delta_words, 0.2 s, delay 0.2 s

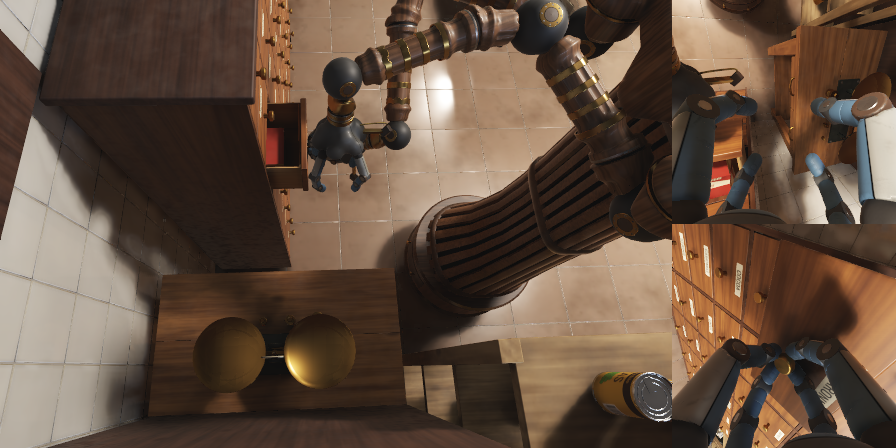R -25 1128 660, -82 55 17, -43 -79 45, 16, tips 0 -18 179, 18 -1 178, -1 18 178, -18 -1 178. L 42 947 476, 1 96 -28, 73 -20 -65, 99, tips 0 59 179, 59 0 179, 0 -59 179, -59 0 178. Camera 1313, 4 94 34, 100 -4 0

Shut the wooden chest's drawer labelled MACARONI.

R left 90 near 3 tipaway 0 close 15t501521487i476499485m498478487r528498482 L right 5 up 1 near 33 tipaway 0 close 1t500500500i500500500m500500500r500500500
